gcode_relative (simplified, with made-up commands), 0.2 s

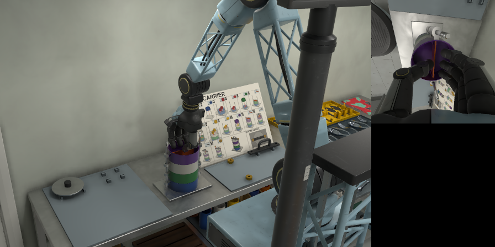R 622 4 192, 19 -1 -98, 98 -1 19, 13, tips 0 -10 174, 30 26 178, 0 27 178, -30 27 178. Base. Camera -506 774 972, 74 -51 -45, -56 -83 2

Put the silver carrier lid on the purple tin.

G91 G1 X12.8 Y12.9 Z17.7 A0.0 B0.0 C0.0 S13.0
